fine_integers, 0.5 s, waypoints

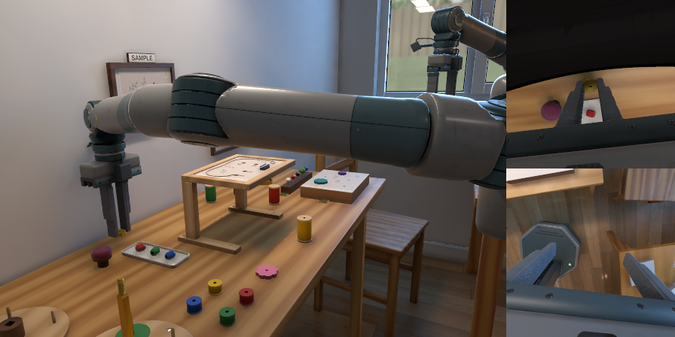R 364 -340 247, 0 0 -100, 0 -100 0, 128. L 736 527 39, 0 0 -100, 29 -96 0, 25. Base. Camera -62 858 380, 70 -67 -25, -70 -72 -3
36362,-33982,24672,31405,-7,-39,12800,73613,52749,3882,-31024,-4640,24,2486,0,0,0

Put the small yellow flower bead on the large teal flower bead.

36332,-34044,24678,31411,-8,-13,12800,70005,35921,16635,-30728,-6349,110,1366,-23,7,0
